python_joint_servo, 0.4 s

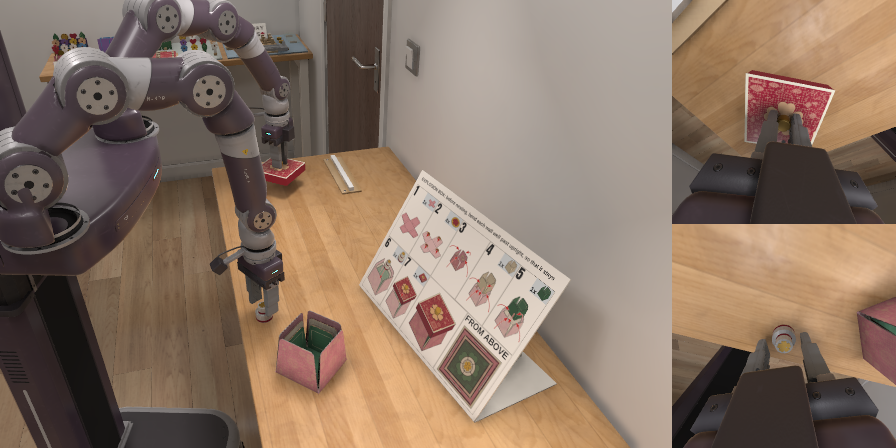R joints -31 48 38 86 -1 8 -14, 360 -10 41, -1 -1 -100, 72 -70 0, 46. L joints 53 45 47 55 -1 33 -77, 331 548 89, 0 1 -100, -42 -91 0, 20. Torso joints 823. Base. Camera 551 -922 835, -3 84 -55, 100 4 -1
right.servo_j([-0.538, 0.834, 0.671, 1.502, -0.018, 0.145, -0.244])
right.gripper.move(0.046)
left.servo_j([0.923, 0.778, 0.813, 0.969, -0.012, 0.578, -1.346])
left.gripper.move(0.020)
torso.move(0.823)
base.move(0.000, 0.000, 0.000)

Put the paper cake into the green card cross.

right.servo_j([-0.538, 0.859, 0.676, 1.484, -0.019, 0.130, -0.242])
left.gripper.move(0.016)
